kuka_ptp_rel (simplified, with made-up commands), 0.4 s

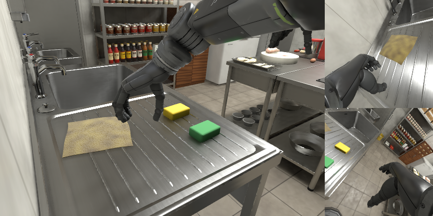R joints 127 17 -81 99 -93 98 -99, 437 9 1168, 0 0 -100, 100 0 0, 96, tips 15 -12 123, 21 106 124, 4 106 125, -13 107 122, -28 104 102. L joints -6 130 0 100 91 -57 72, 467 518 1045, -1 0 -100, -67 -74 1, 53, tips 15 -13 124, 21 -81 125, 4 -81 125, -12 -82 122, -27 -84 109. Torso joints 241. Camera 66 716 1281, 76 -48 -44, -53 -85 2

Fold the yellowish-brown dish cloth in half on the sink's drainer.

R: PTP_REL {A1 0.14, A2 -0.09, A3 0.07, A4 -0.10, A5 0.07, A6 0.09, A7 -0.03}
L: PTP_REL {A1 -19.11, A2 4.71, A3 9.75, A4 -17.05, A5 3.24, A6 -4.38, A7 8.79}
L: GRIP(54.3)
